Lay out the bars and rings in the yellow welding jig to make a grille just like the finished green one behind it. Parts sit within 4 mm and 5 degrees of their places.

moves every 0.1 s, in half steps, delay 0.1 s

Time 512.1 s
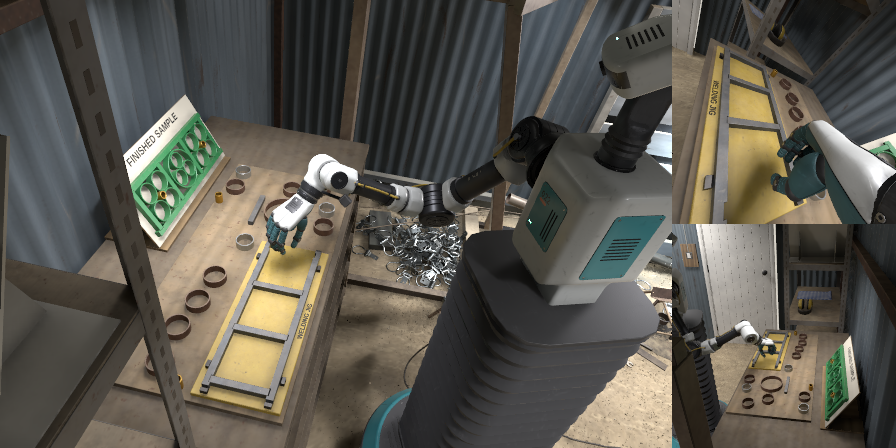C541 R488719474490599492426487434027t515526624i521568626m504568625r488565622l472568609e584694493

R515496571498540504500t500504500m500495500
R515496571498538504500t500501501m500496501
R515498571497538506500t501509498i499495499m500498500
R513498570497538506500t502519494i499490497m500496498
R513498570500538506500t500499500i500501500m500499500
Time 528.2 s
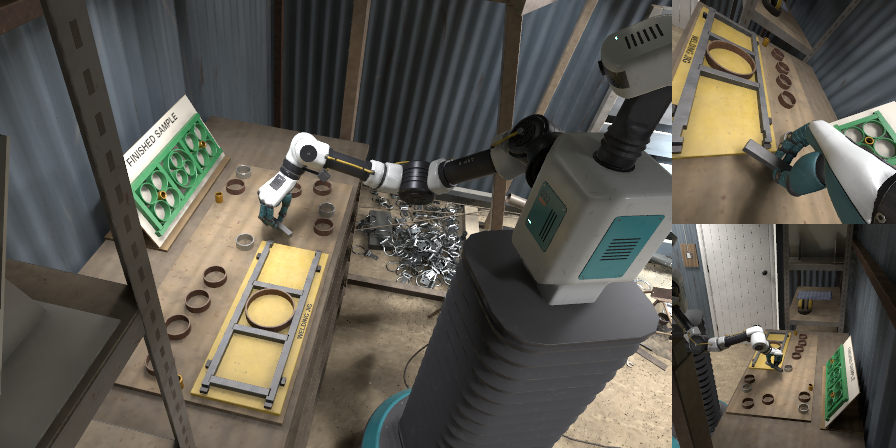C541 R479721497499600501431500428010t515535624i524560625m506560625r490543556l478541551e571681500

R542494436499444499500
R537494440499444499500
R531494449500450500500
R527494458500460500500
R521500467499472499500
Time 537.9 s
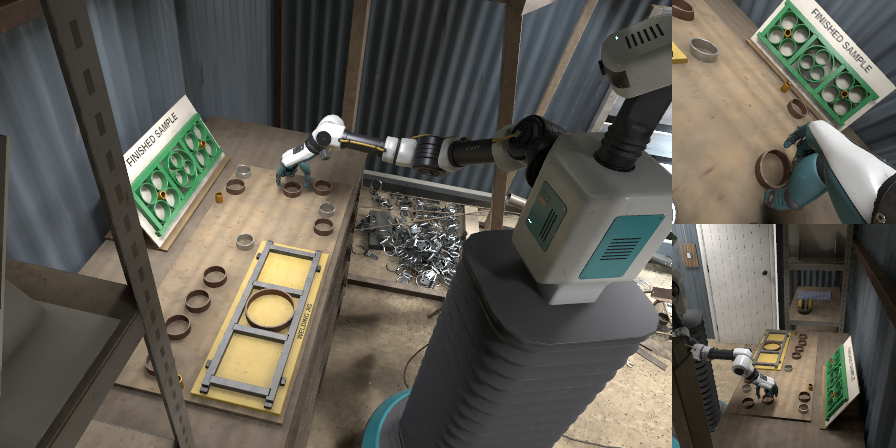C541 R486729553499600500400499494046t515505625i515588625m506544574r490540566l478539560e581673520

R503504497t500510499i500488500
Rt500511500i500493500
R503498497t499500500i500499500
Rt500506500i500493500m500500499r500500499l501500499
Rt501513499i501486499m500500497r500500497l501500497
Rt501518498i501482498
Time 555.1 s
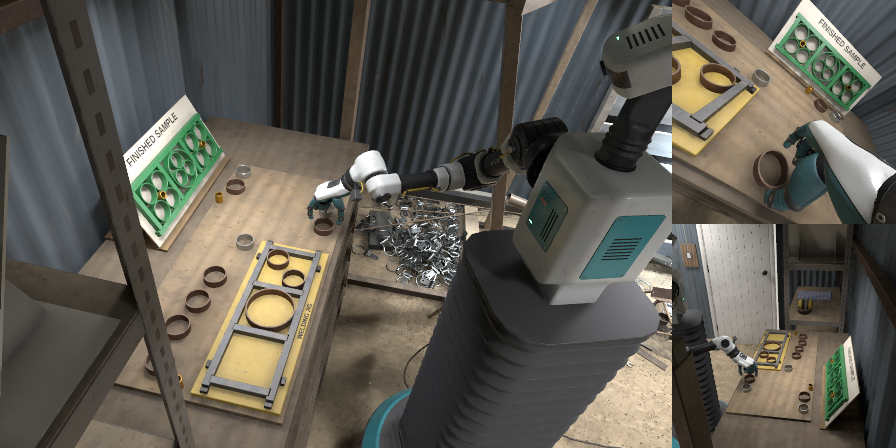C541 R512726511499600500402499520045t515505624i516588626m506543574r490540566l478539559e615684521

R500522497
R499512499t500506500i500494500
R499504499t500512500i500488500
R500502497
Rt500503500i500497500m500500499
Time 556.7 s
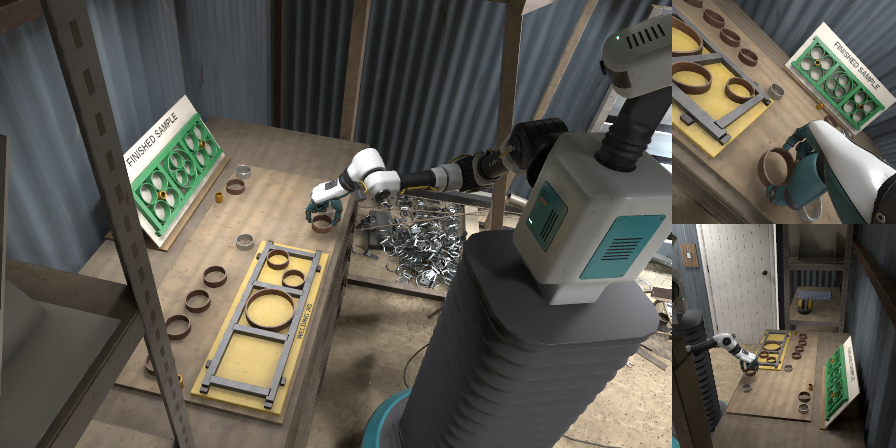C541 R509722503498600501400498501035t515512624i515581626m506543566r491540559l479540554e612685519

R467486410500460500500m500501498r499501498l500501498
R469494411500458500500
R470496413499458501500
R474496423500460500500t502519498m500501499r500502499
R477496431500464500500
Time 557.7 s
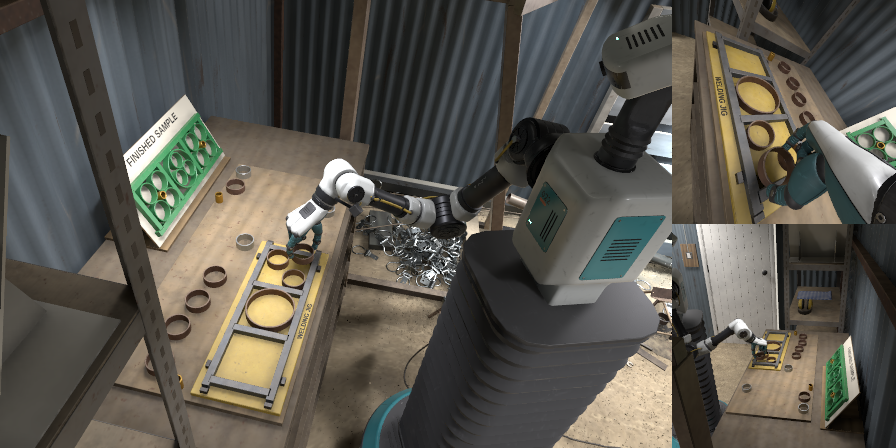C541 R497720470499600500416499445036t515512625i515581626m506545562r490543556l478542551e591699488

hold
R501498499
hold
hold
R501502499
R501506499
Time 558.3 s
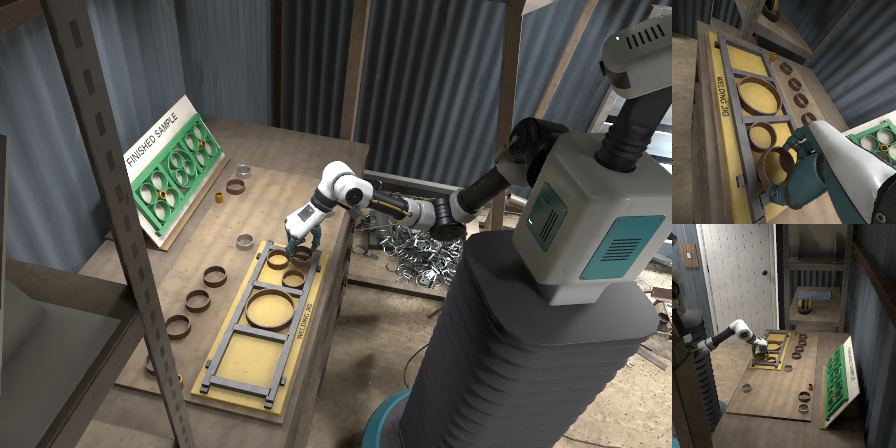C541 R497721469499600499417499445036t515512625i515581626m506545562r490543556l478542551e591699487

R501508499
R500504497
R496502496
R493500493
R495500494
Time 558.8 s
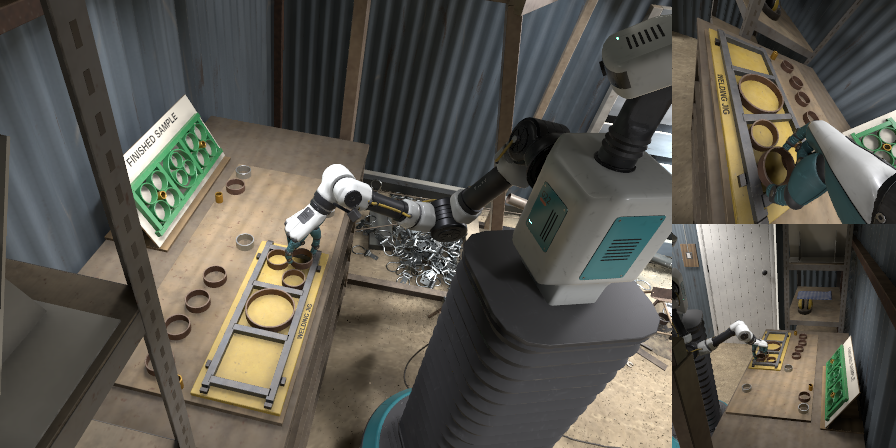C541 R497723469499600499417499445036t515512625i515581626m506545562r490543556l478542551e591699486

R499504496
R501508499
R503512500
R503510500
R503506497
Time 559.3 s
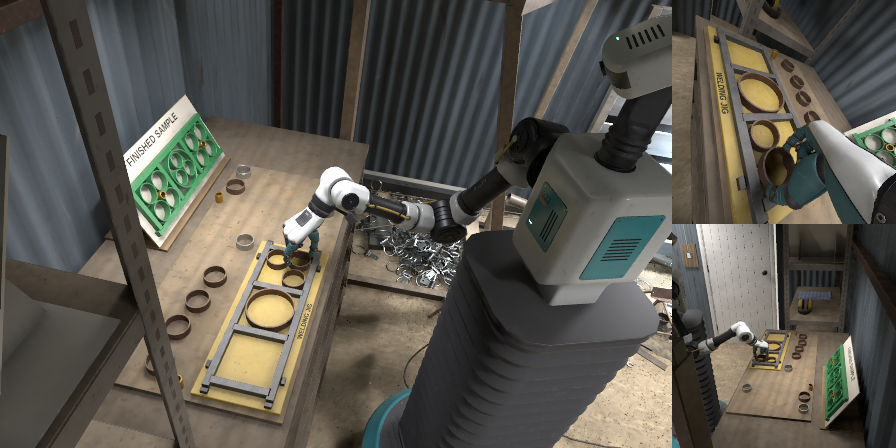C541 R496725469499600499417499445036t515512625i515581626m506545562r490543556l478542551e591700485

R503502497
hold
hold
Rt502514498i501486498
R501498499t501505500i500495500
R501496499t500499500i500501500
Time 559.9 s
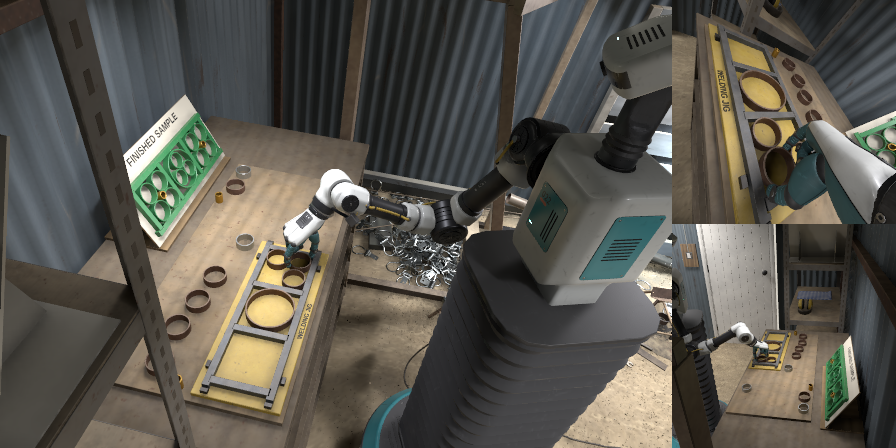C541 R496726469499600500417499445036t515512624i515582625m506545562r490543556l478542551e592700484

Rt500496500i500503500
Rt500496500i500503500
hold
Rt500496500i500501500
Rt501496500
R503490500500498500500t501495500
R504478504500494500500
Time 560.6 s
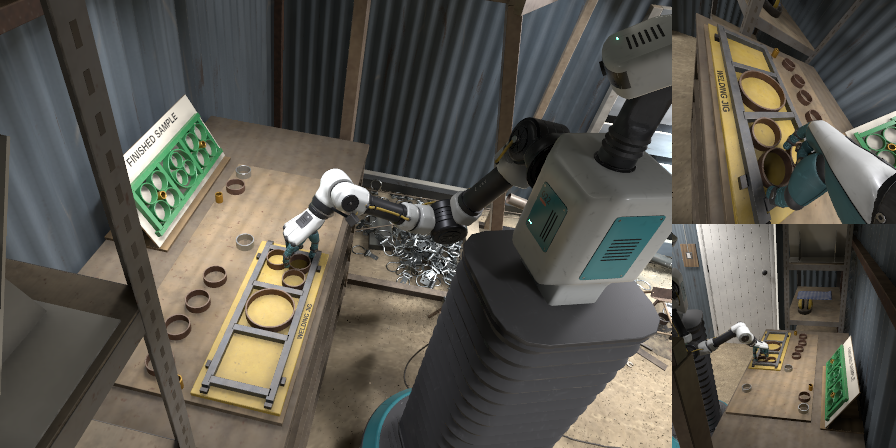C541 R496726469499600499417499445040t514510624i515586626m506545562r490543556l478542551e592700485

R505470517499486501500t500498500m500499504r500499502l500499501
R510470534499474501500t500501500m500499506r500498506l501498505
R518478554500464500500t500502500i500498500m500499511r500497510l501497509
R523488571500460500500t500508500i500493500m500499507r500498507l501498506
R527494584500458500500t500502500i500498500m500500505r500499505l500499504
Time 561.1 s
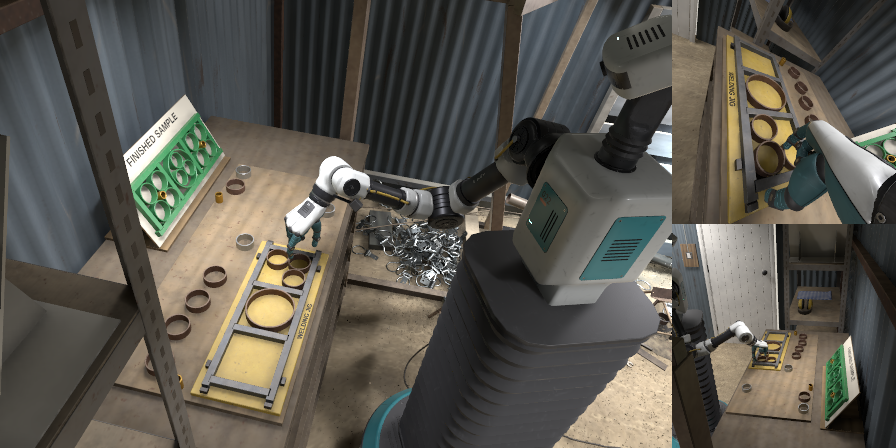C541 R498721475499600499426498432043t515507624i515585626m506544569r490541561l479540556e591695497

R530496590499458499500t500509500i500492500m500500501r500501500l500501500
R528496591499458499500t500499500i500502500m500500501r500500501l500500501
R528498591500460500500t500499500m500500501
R527496593500460500500
R528496591500460500500
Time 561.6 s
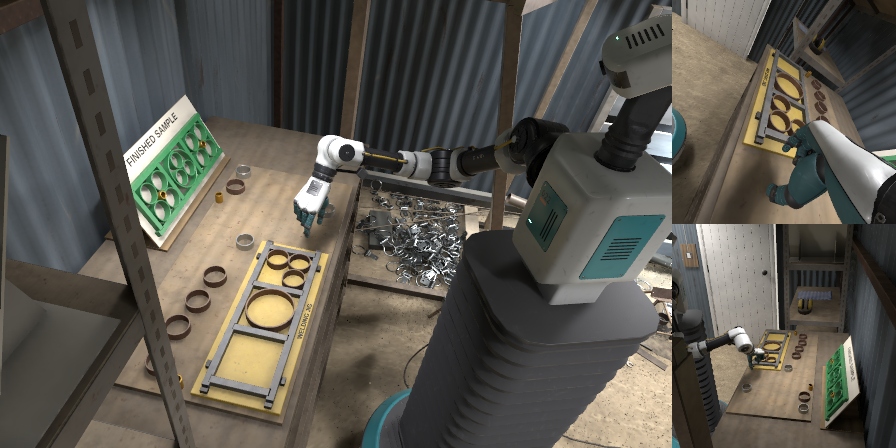C541 R505721500499600499458498409036t515511625i515582626m506543574r490540566l479539560e592677522

R528496591500458500500
R528498589500458500500
R524498581500460500500
R522496570501462499500
R518500554501468499500
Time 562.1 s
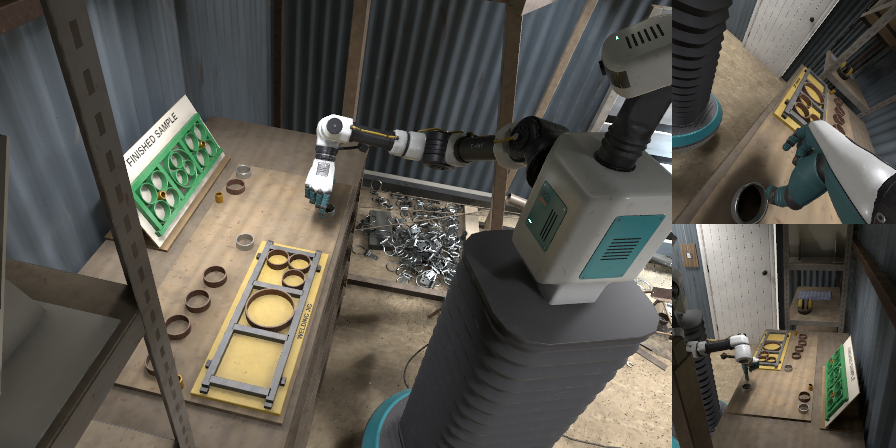C541 R511721520499600498488498401038t515510625i515583626m506543574r490540566l479539560e587670525

R514510539501476499500
R511514526501486499500
R507512513
R504506504
hold
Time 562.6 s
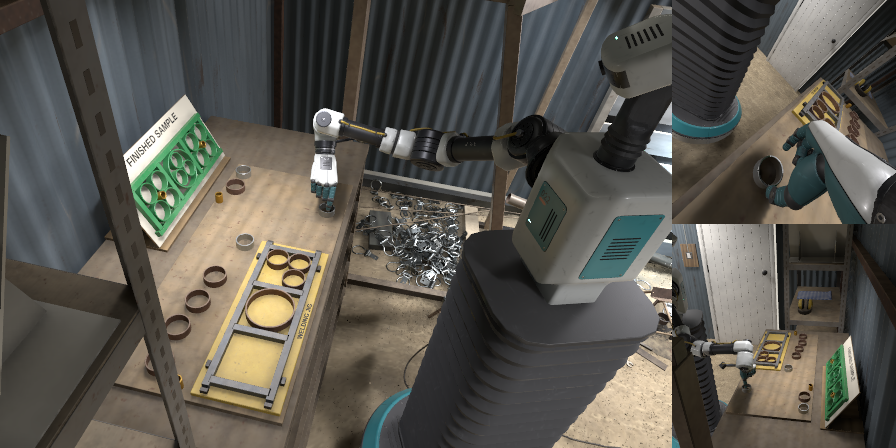C541 R514724530500600498506498400038t515510625i515583626m506543574r490540566l479539560e580669521

hold
R503496497
hold
R503498497
R503504497
R503512497
R503522497
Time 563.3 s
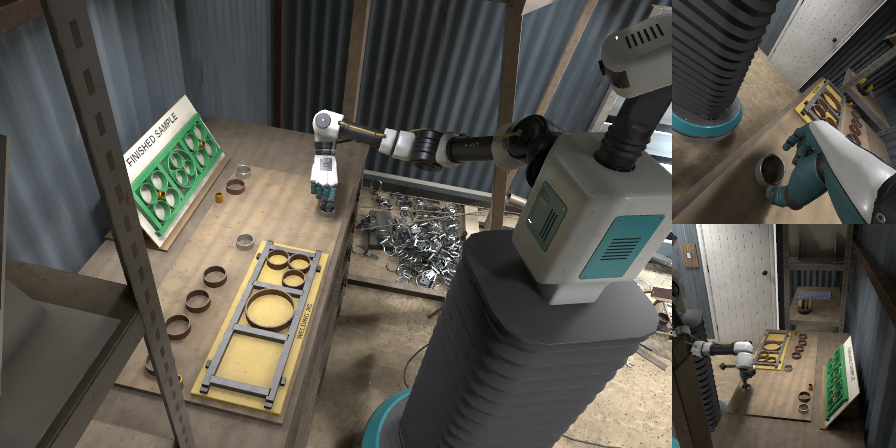C541 R514725530501600498505498400038t515510625i515583626m506543574r490540566l479539560e579669521

R501528499501498501500
R503522497
R503512497t500506500i500494500
R503504497t500502500i500499500
Rt500507499i500493499m500500499r500500499l500500499
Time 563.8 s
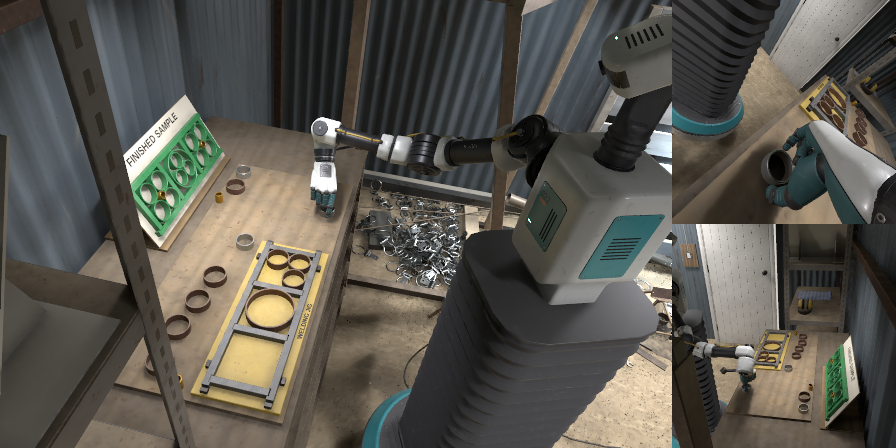C541 R514731530500600499506499400036t515511625i515582626m506543574r490540566l479539560e578671518

R503498497t500504500i500495500m500500501r500500501l500501500
Rm500500501
Rt500503500i500496500m501500500r499500500
Rt501510499i501490499m500500497r500500497l500500498
Rt501516497i502484497
R502488493500502500500t501517497i502483497m500500497r500500497l501500497
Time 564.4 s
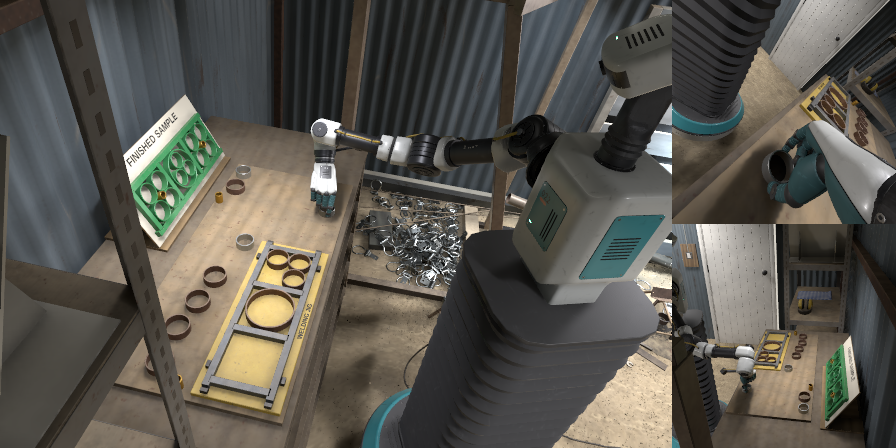C541 R514731530500600499506499400029t515516624i515577626m506544573r490540565l478540558e577671518

R501474480500504500500t501518497i502481496m500500497r500500497
R498454460500506500500m500500497r500500497l501501498
R498436436500508500500m500500497r500500497l501500498
R496432414500512500500m500500497r500500497l500500498
R495442395499516499500
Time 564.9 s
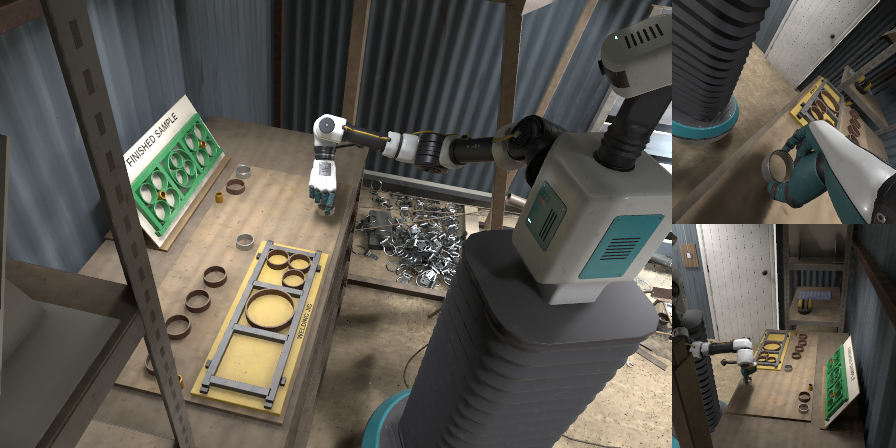C541 R513722522500600499502499400028t515517624i515576625m506544568r490540560l479540555e583671522

R493462388497518500500m500500497r500501497l500500498
R491480385497518500500
R491490385499518501500m500500497l500501498
R489496386499518501500
R491496385500520500500m500501498r499501499
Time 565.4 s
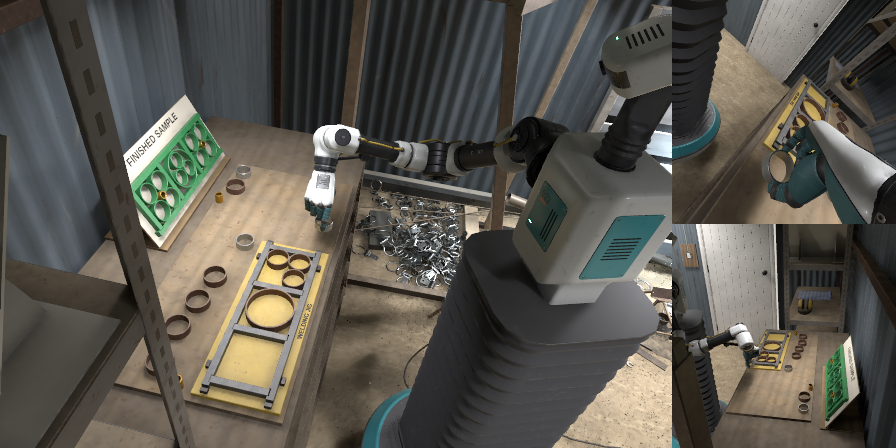C541 R510716495500600499487499401028t515516624i515576625m506544564r490541557l479540552e589677520

R489496386500520500500
R491496385499518501500m500501499r500501499l500501499
R491496385499518501500
R489496386500516500500
R489496386500514500500t502519497r500502499
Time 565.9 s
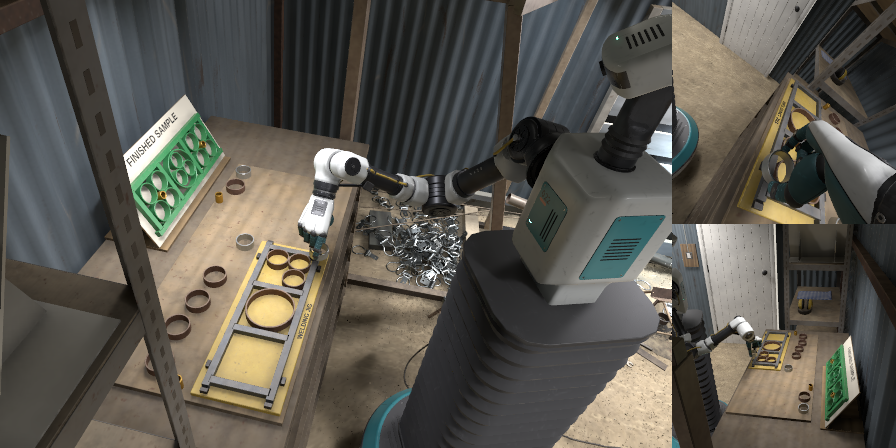C541 R508716467500600498471498404029t515516624i515576625m506545563r490542556l478542551e587691501

R491496391500512500500
R492498404500510500500
R494504421
R498514439501504501500
R500518459
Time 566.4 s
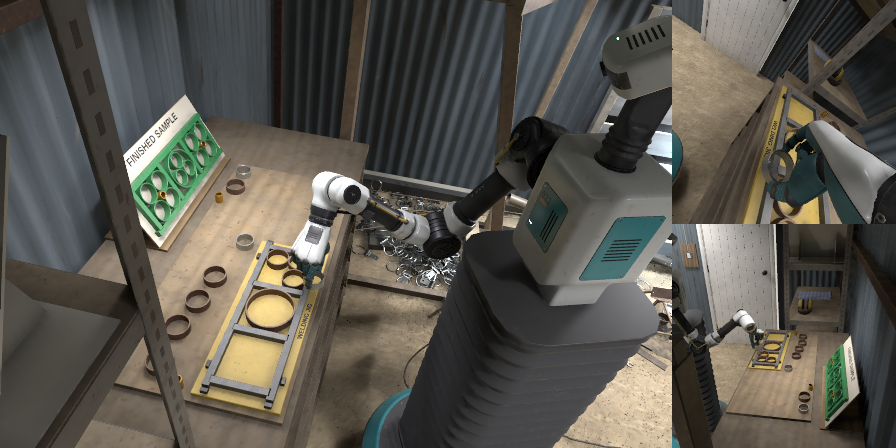C541 R505717443500600498463498407029t515517624i515576625m506545563r490543555l478542551e584699471

R501512477
R500506489
hold
hold
R501496499
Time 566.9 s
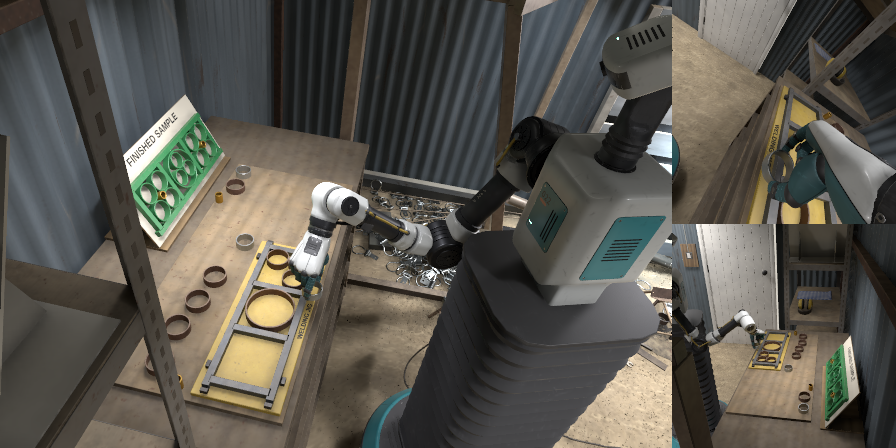C541 R505720439499600498463498407029t515517624i515576625m506545563r490543555l478542551e585700463

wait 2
B506495506
B516488517
B527480527
B536474535
B540471539
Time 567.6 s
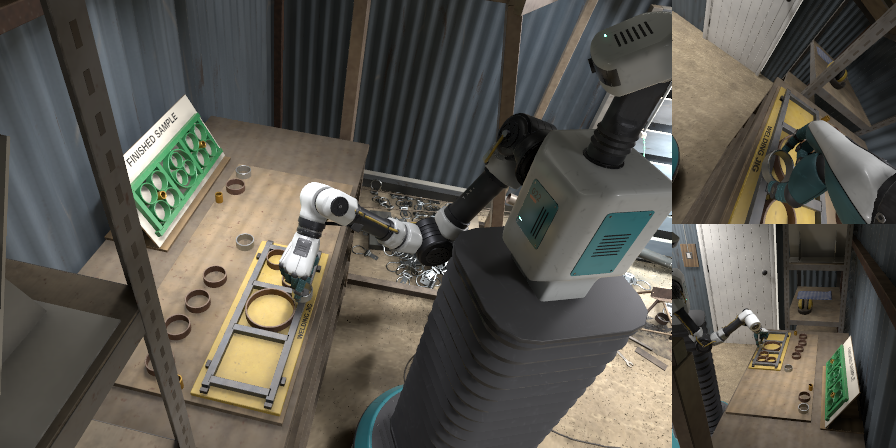C541 R496719437499600499468498405029t515517624i515576625m506545563r490543555l478542551e576700465

B539471539
B534475534
R511492495500500500500 B525482525
B514490514
hold
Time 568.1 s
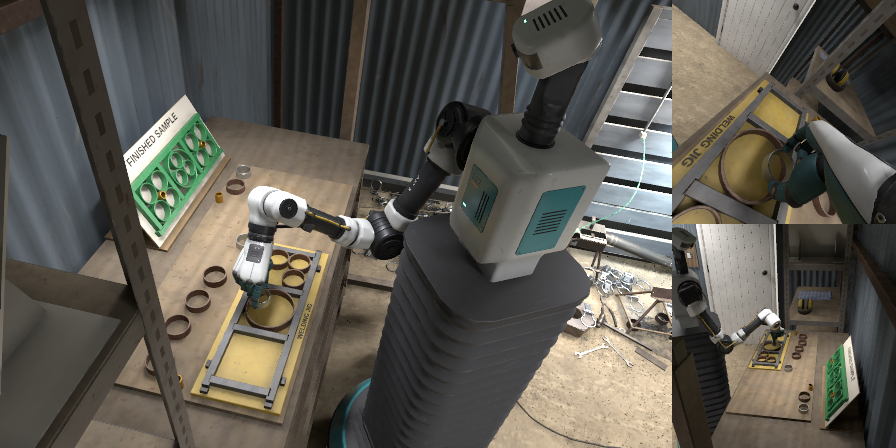C541 R473721431500600498479498402029t515517624i515576625m506545563r490543555l478542551e550700468

hold
hold
R496500501
hold
hold
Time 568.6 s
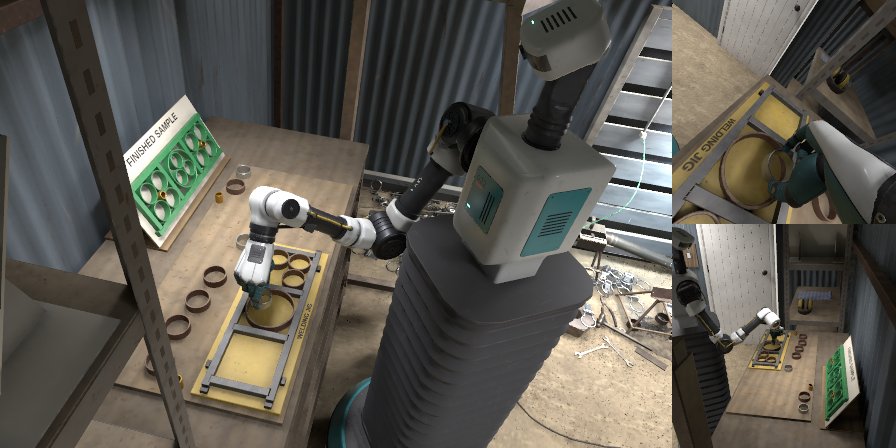C541 R475720430500600498480498402029t515517624i515576625m506545563r490543555l478542551e549700468

hold
hold
hold
hold
hold
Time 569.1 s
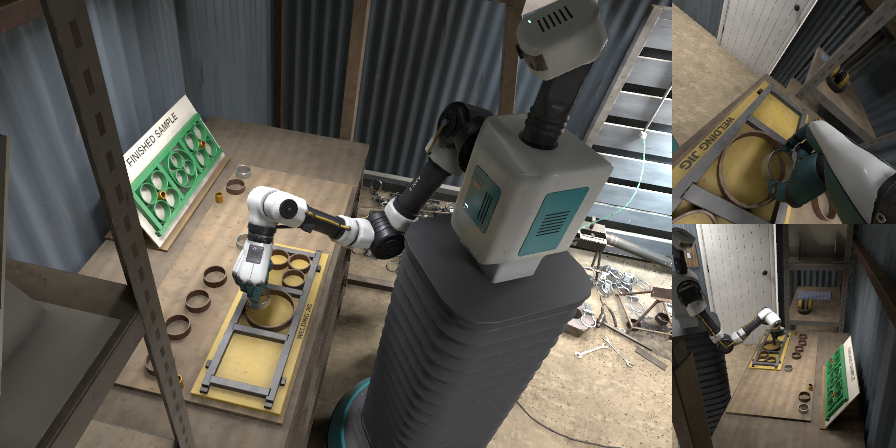C541 R474720430500600498480498402029t515517624i515576625m506545563r490543555l478542551e548700468

hold
hold
hold
R501508499
R503518500
R503524500
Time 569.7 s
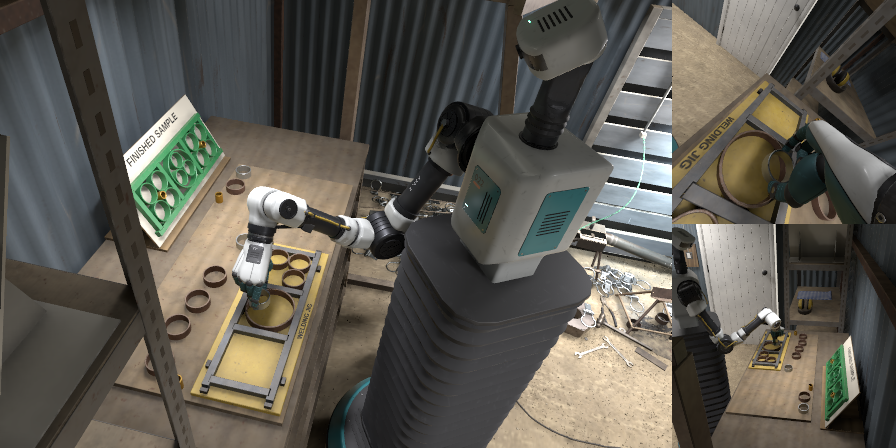C541 R474721430500600498480498402029t515517624i515576625m506545563r490543555l478542551e549700468

R500522500501500501500
R499520499
R496516498
R497510500
R497504500
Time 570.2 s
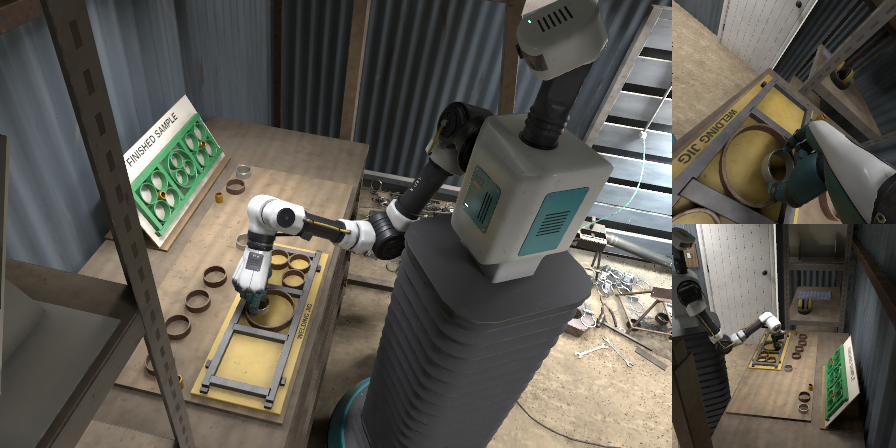C541 R473727431500600499480498402029t515517624i515576625m506545563r490543555l478542551e550701468

hold
R501498499
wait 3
Rt501514498i501487498
Rt500505500i500495500
R501500499t500499500i500501500
Rt500497500i500503500
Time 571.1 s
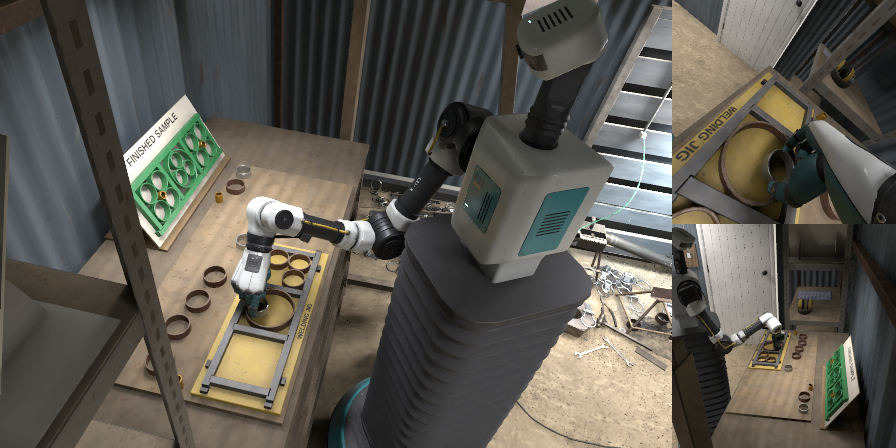C541 R473728431500600499480498402029t515516625i515576625m506545563r490543555l478542551e550701469

Rt500496500i500504500
hold
Ri500501500m500499502r500499502l500499501
Rm500499506r500498504l501498503
R504488499t500501500m500500507r500498507l501497504
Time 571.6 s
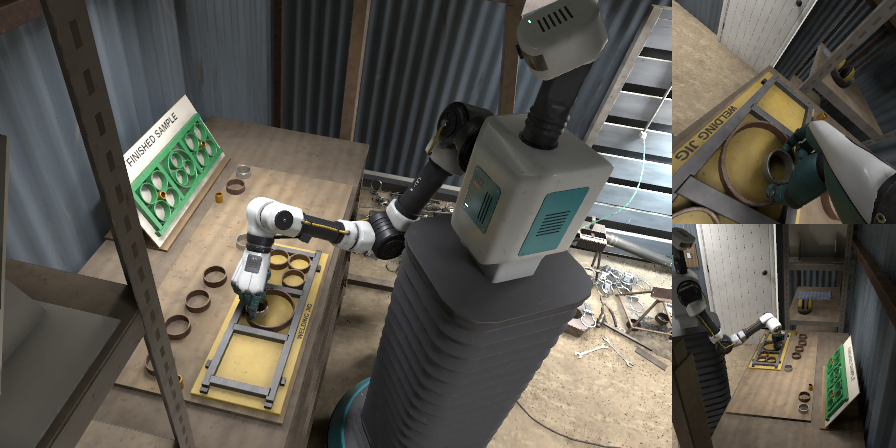C541 R473728431500600498480498402035t515512625i515581626m506545563r490543556l478542551e550701469

R504476499m500500506r500500505l501499505
R501464504500506500500t500493500i500508500m500500506r500499503
R497458511500516500500r500500502l500499503
R495464524500526500500r499500502l500500502
R493476537500534500500m500500501r500500502l500500502
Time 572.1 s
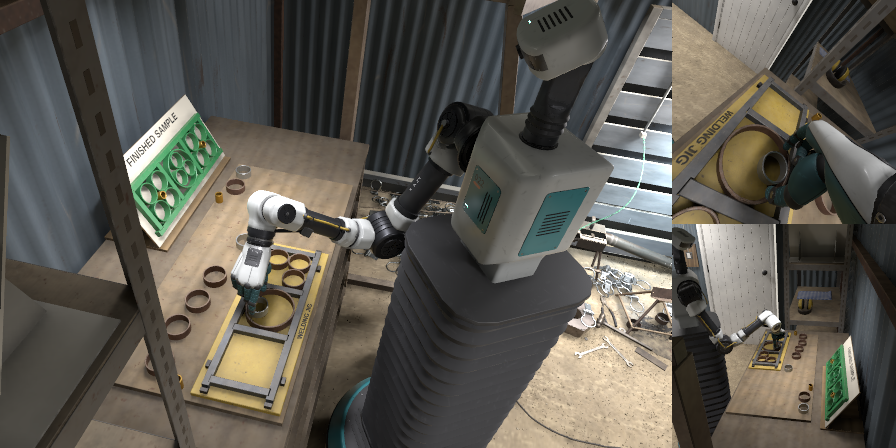C541 R473723432499600498475498403042t515507625i515586626m506544573r490541563l479539557e549701469

R490488551500540500500m500500501r500500502
R485494563500542500500l500500501
R482498572500540500500r500499501
R481498576500540500500r500499501
R481498576500540500500
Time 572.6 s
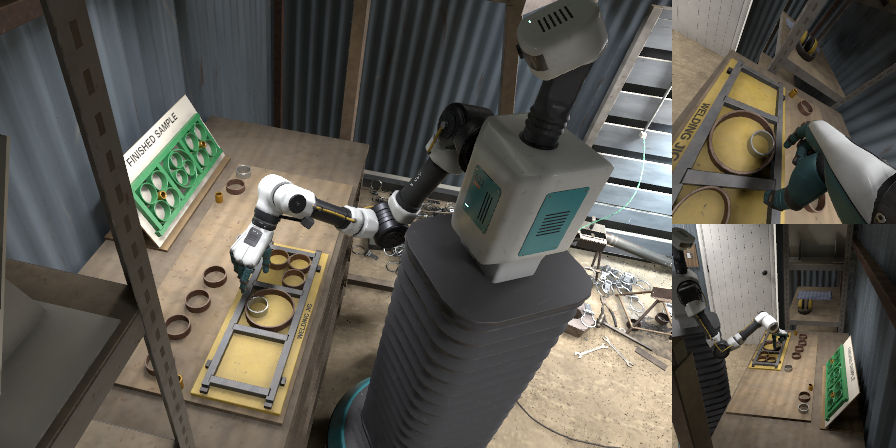C541 R469720445499600499446499416046t515505625i515588626m506544574r490541565l478539559e552701482

R481498579500542500500
R482498577500540500500
R481496576501540501500
R481496576501540501500
R481498576500540500500
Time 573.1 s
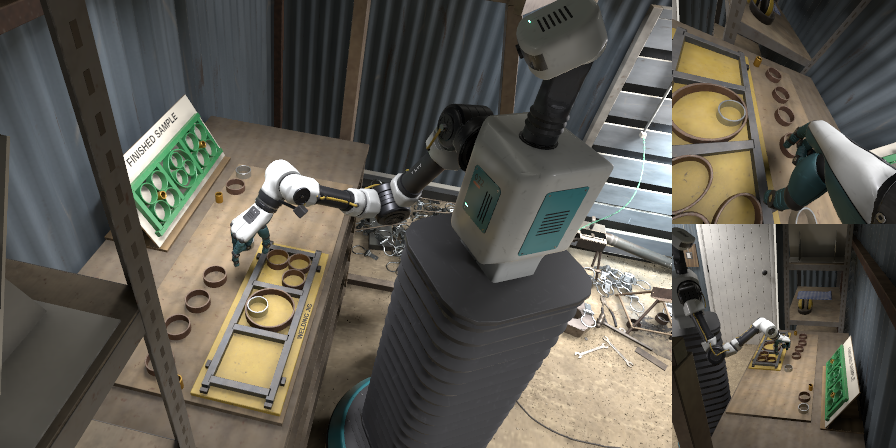C541 R464720465499600499420498439046t515505625i515588626m506544574r490540566l478539559e555698500

R481498579500542500500
R481498579500542500500
R479498577503540500500
R479498577503540500500
R481496576501540501500
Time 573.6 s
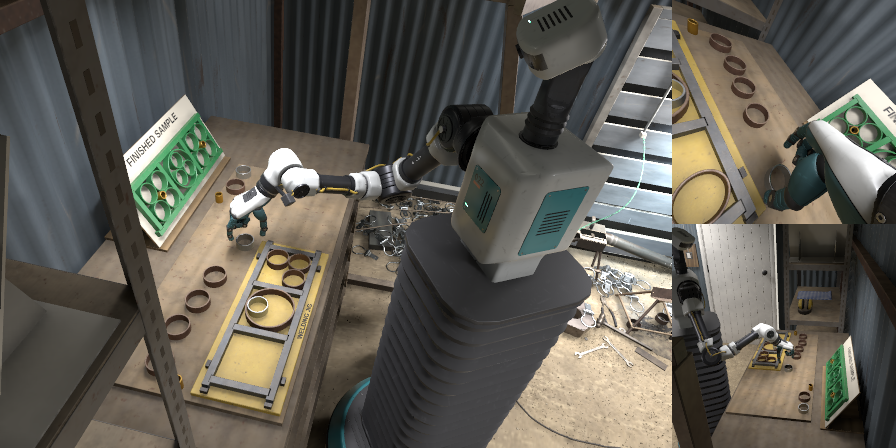C541 R459720484499600499404499471046t515505625i515588626m506544574r490540566l478539559e556692514

R481498576500540500500
R481498576500540500500
R479498577500540500500
R479496577503540500500
R481496576503540500500
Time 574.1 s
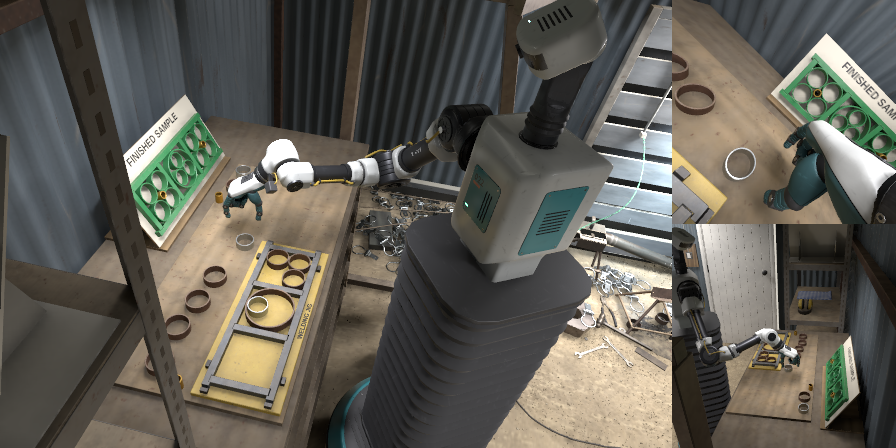C541 R453720504499600499400499505046t515505625i515588626m506544574r490540566l478539559e556686523

R481496576500542500500
R481496579500542500500
R479496577500542500500
R479498577503540500500
R479496577503540500500
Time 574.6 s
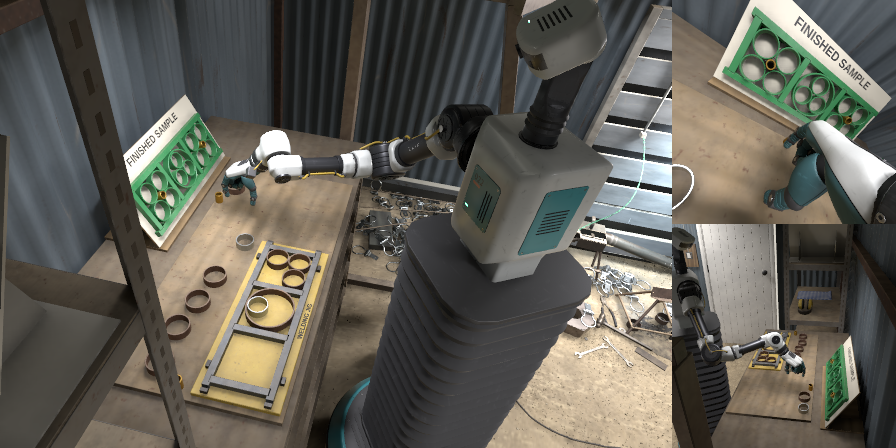C541 R448720525499600500409499542046t515505625i515588626m506544574r490540566l478539559e550682525

R481498576503540500500
R482496572501542501500
R482498566501540501500
R486498558500540500500
R489500549501538499500
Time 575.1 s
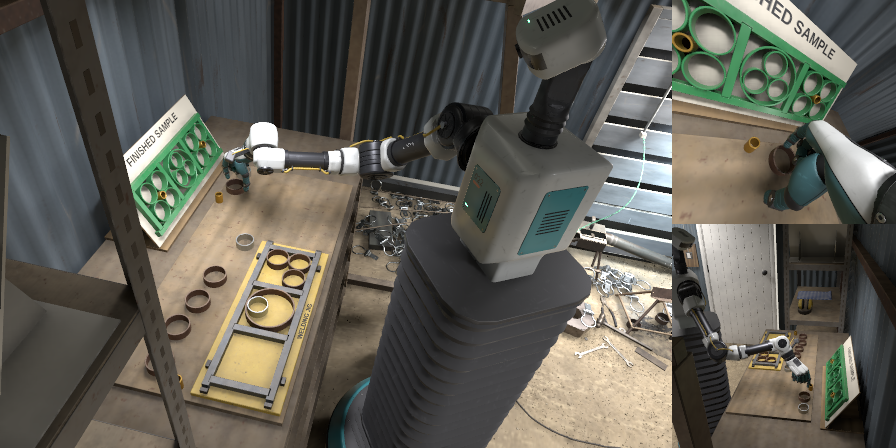C541 R443720542499600501427499568046t515505625i515588626m506544574r490540566l478539559e543681522

R492504538501532499500
R493512528503522500500
R497516517501512501500
R500514508
R501504504
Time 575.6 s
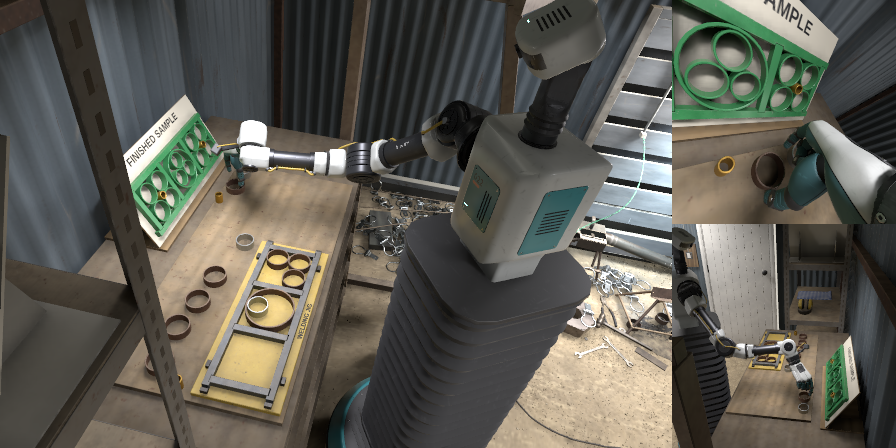C541 R441723552500600501444499583046t515505625i515588626m506544574r490540566l478539559e535679516

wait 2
R503496497
hold
R503498497
R503504497
R503514497
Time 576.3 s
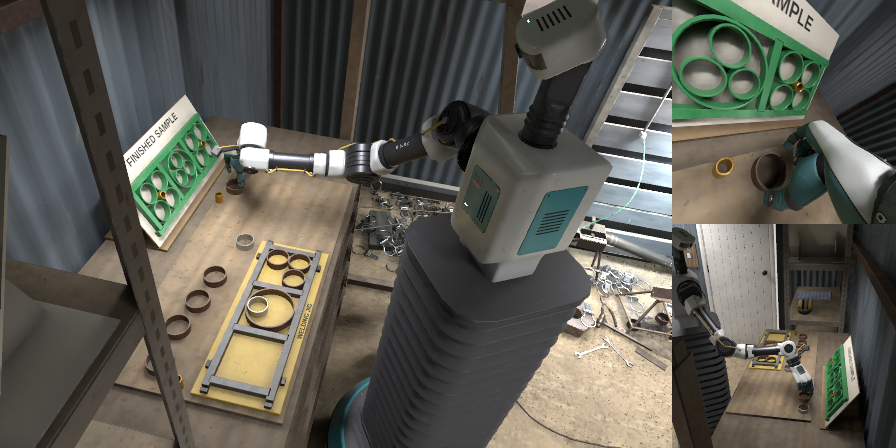C541 R440724552499600501445499583046t515505625i515588626m506544574r490540566l478539559e535679515

R503522497
R503526497
R502520496
R503512497t500504500i500495500
R501504499t500510500i500489500
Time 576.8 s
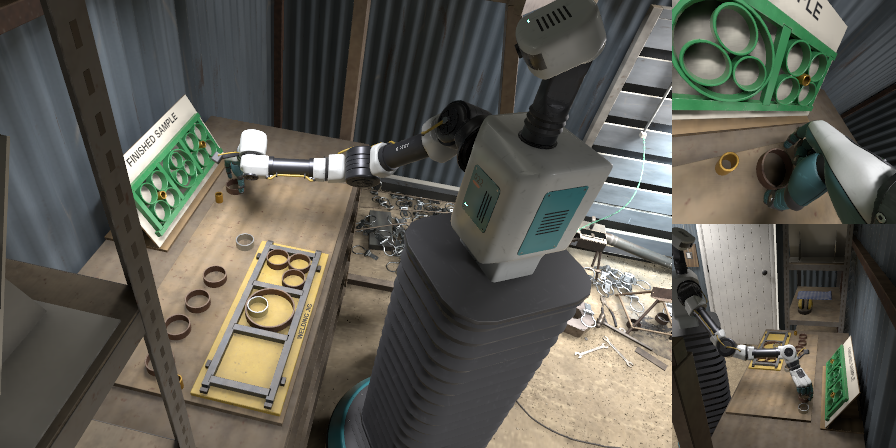C541 R441730552499600501445499583046t515505625i515588626m506544574r490540566l478539559e535681513

Rt500510500i500489500
Rt500509500i500495500
Rt500501500
Rt500508499i501490499m500500497r500500498l501500498
Rt501514499i502483498r500500497
Rt501516498m500500497l501501497
R503488494500496500500t501518498i502481497m500500497r500500497
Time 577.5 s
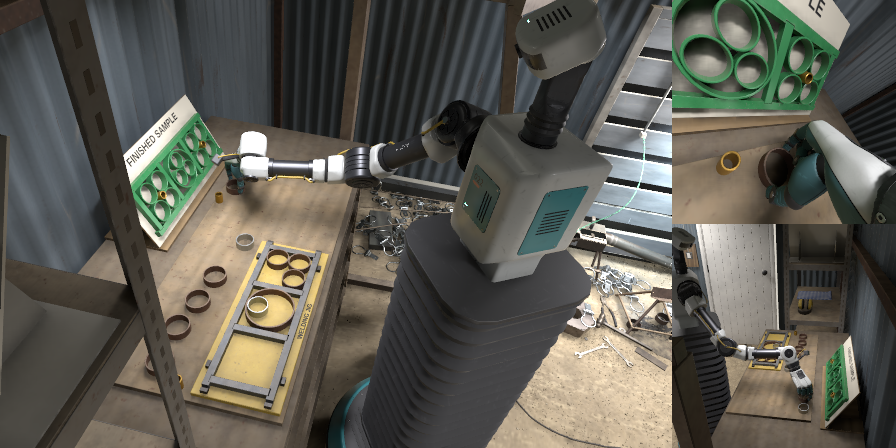C541 R440731552499600501445499583036t515511625i515580625m506544572r490540564l479539558e534681513

R507472487500490500500t501519498m500500497r500500497l501500498
R512452472501478501500m500500497l500500498
R521434453501468501500m500500497r500500497l500500498
R530436430500460500500
R537448413499456499500m500500497r500501497l500501498
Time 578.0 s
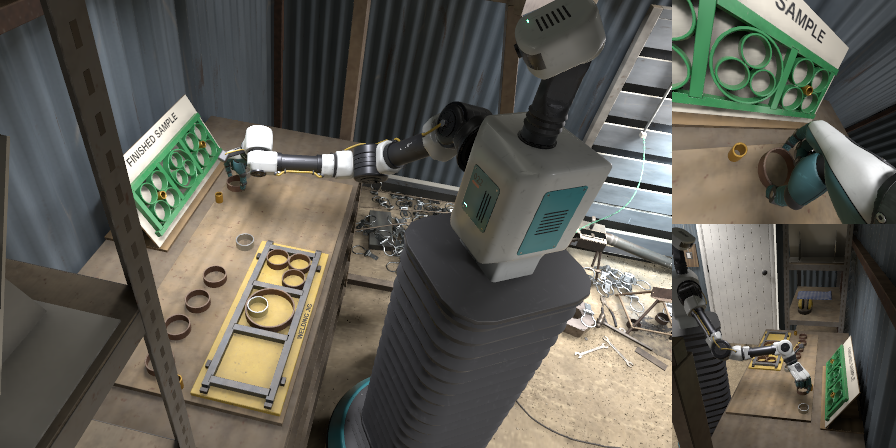C541 R443722545498600502432498573036t515511625i515580625m506544567r491540560l479540554e541681519

R538468404499456499500
R537484399499456499500m500500497l500501498
R538494398499456499500m500501498r499501498l500501498
R538496401497458500500
R538496401499458501500
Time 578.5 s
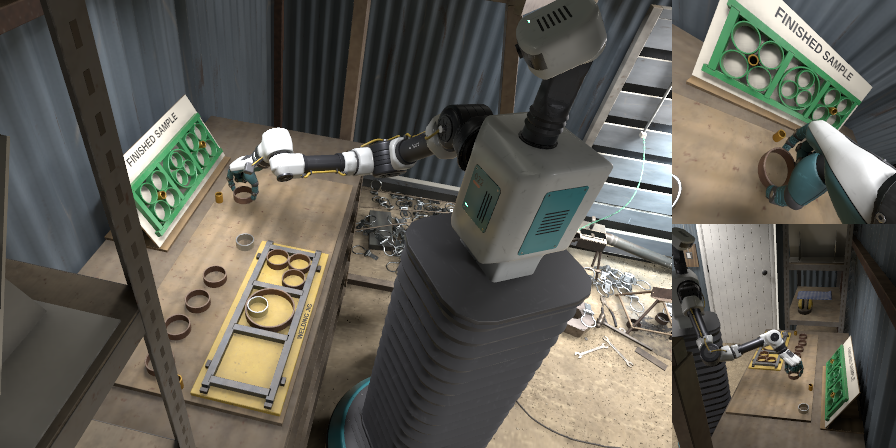C541 R453717520498600501409498541036t515511625i515580625m506545563r490541556l478542551e555682527

R538498398499456501500i501482497m500500499r500502499
R537498399499456499500
R537496399499456499500
R537496402500458500500
R538498401500458500500
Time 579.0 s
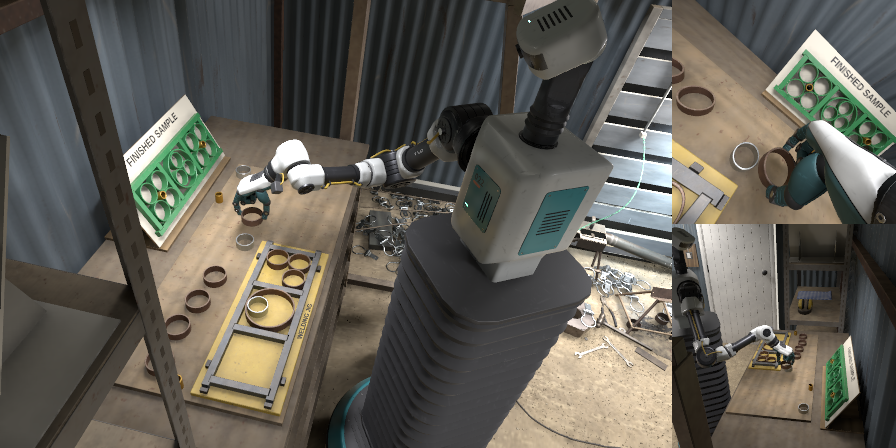C541 R461717498498600500400498508036t515511625i515579625m506545563r490543556l478542551e560687523

R538496401499458499500
R536496401499456499500
R536496401500456500500
R537498402500458500500
R535496409500458500500
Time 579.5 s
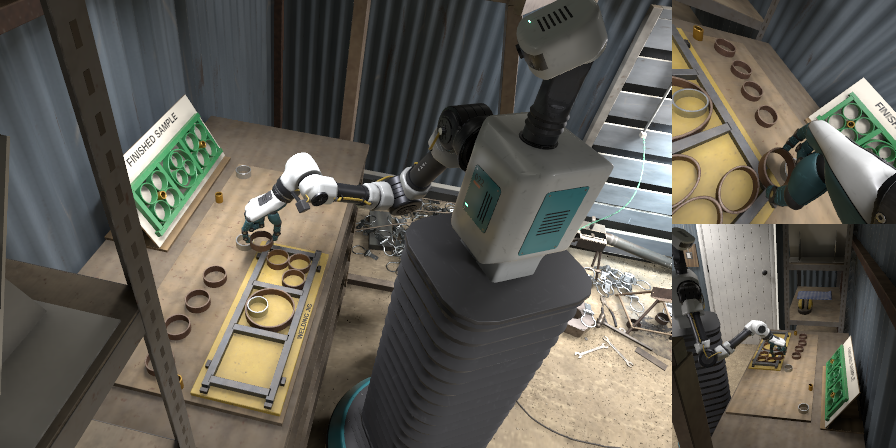C541 R470717474498600500404498472036t515511625i515579625m506545563r490543556l478542551e564698508

R529498420499460499500
R525504436499466499500
R518512450500476500500
R512516466500484500500
R506516480
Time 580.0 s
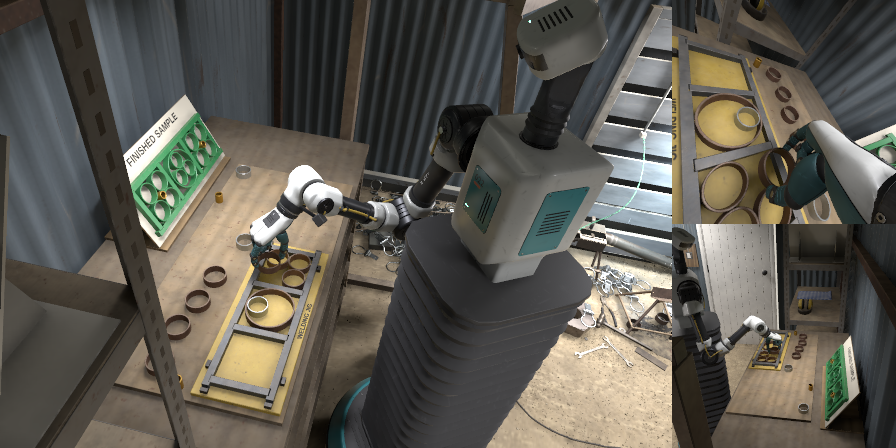C541 R476719458499600499416499446036t515511625i515579625m506545563r490543556l478542551e566704491

R505510490
hold
hold
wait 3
R499496499
hold
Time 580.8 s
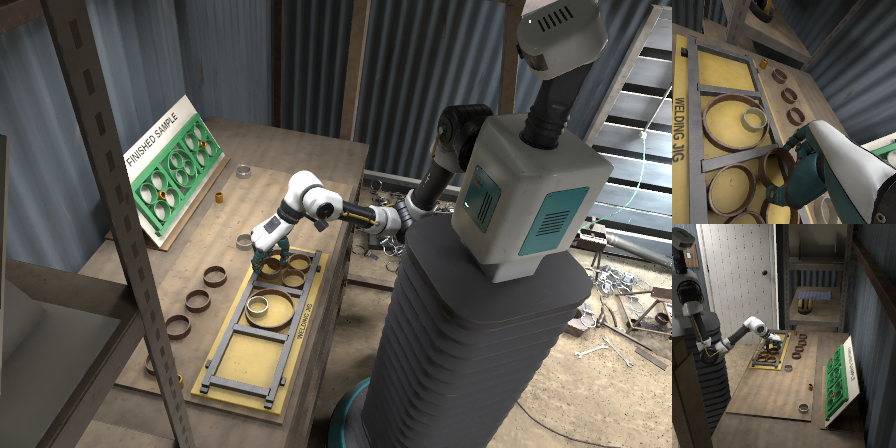C541 R477721456499600499417499445036t515511625i515579625m506545563r490543556l478542551e567705488

hold
R500498497
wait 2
R500502497
R500506497
R501508499
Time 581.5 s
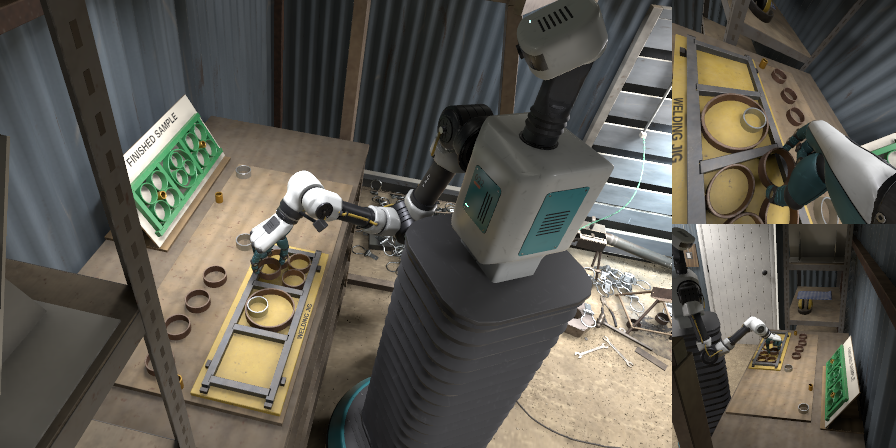C541 R477721456499600499417499445036t515511625i515579625m506545563r490543556l478542551e567705488

R503506500
R507504502
R508502503
R507502502
R506504500
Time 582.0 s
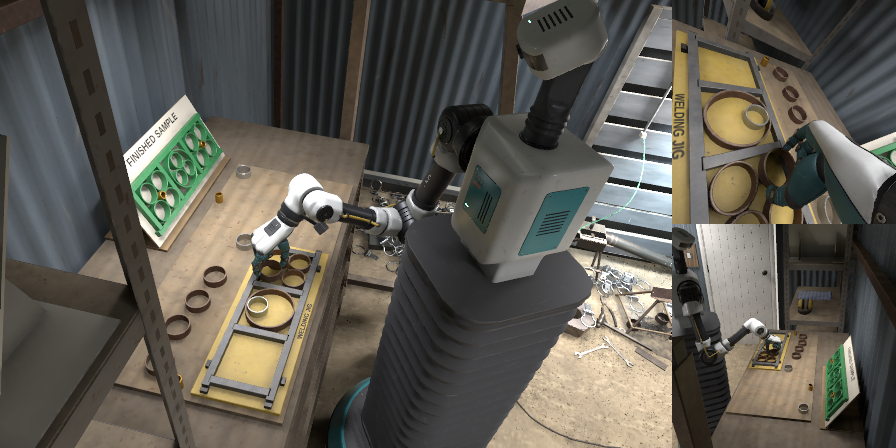C541 R477723457499600499417499445036t515511625i515579625m506545563r490543556l478542551e569705489

R501508499
R500514497
R499512496
R500508497
R500502497
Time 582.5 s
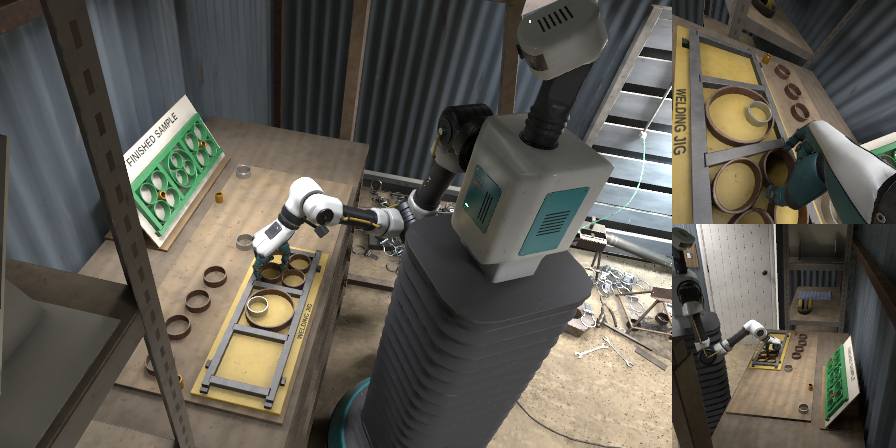C541 R478726457499600499417499445036t515511625i515579625m506545563r490543556l478542551e570705488

hold
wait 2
Rt501509499i501491499
R500494497t501500500i500499500
Rt500498500i500502500
Rt500496500i500504500
